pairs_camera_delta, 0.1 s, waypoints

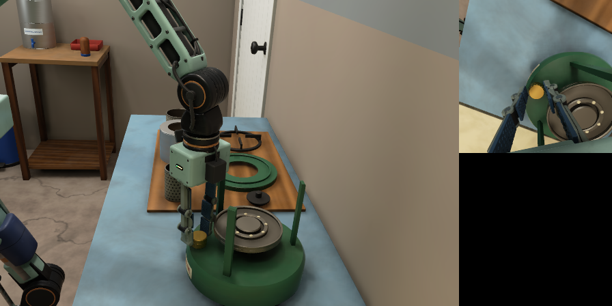R -63 148 772, -7 90 44, 69 -27 67, 37. Base. Camera 568, 7 -90 -44

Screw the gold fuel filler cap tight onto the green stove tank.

position x=-1 y=+1 z=-1 rotation rx=+1.3 ry=-17.3 rz=-8.5 grip=+2 | base forward=+0 left=+0 turn_left=+0.0
